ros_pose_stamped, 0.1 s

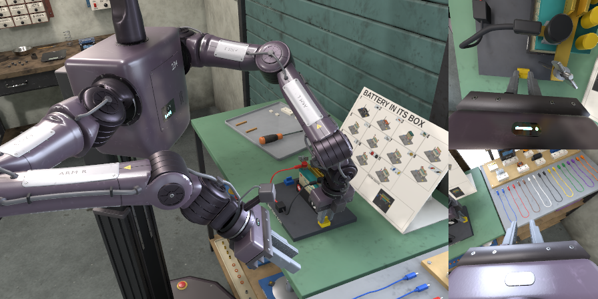R 493 -316 266, 68 19 -71, 27 -96 0, 26. L 530 56 49, -14 17 -98, 79 61 0, 18. Base. Camera 571 -806 814, -31 79 -52, 95 31 -8
right_pose: {position: {x: 0.4932, y: -0.3162, z: 0.2662}, orientation: {x: -0.916, y: -0.128, z: -0.377, w: 0.053}}
right_gripper: {position: 0.0256}
left_pose: {position: {x: 0.5299, y: 0.0559, z: 0.0487}, orientation: {x: -0.437, y: -0.892, z: -0.048, w: 0.101}}
left_gripper: {position: 0.0176}
base: {forward: 0.0000, left: 0.0000, turn_left: 0.000}

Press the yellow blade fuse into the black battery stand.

right_pose: {position: {x: 0.4938, y: -0.3164, z: 0.2662}, orientation: {x: -0.916, y: -0.128, z: -0.376, w: 0.053}}
left_pose: {position: {x: 0.5297, y: 0.0545, z: 0.0343}, orientation: {x: -0.440, y: -0.892, z: -0.046, w: 0.096}}
left_gripper: {position: 0.0000}
base: {forward: 0.0000, left: 0.0001, turn_left: -0.001}
